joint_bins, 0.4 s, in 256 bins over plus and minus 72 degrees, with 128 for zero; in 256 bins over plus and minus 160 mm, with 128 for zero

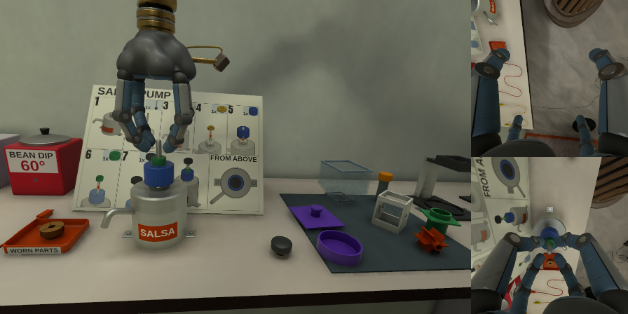R joints 9 91 -107 103 87 -73 -20, 548 126 960, 0 0 -100, -41 91 0, 36, tips 0 -28 179, 28 0 178, 0 28 178, -28 0 179. L joints -69 -64 102 145 83 -113 53, 338 480 1086, 8 -3 -100, -91 -40 -6, 195, tips 0 110 179, 110 0 179, 0 -110 179, -110 0 179. Torso joints 393. Base. Camera 103 217 1062, 83 -48 -28, -48 -87 7

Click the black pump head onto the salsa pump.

133 130 131 136 129 126 131 70 128 121 129 135 128 128 128 135 128 121 128 128 128 128 128 128 128 128 128 255 128 128 128 128 128 128 128 128 128 128 128 128 128 128 128 128
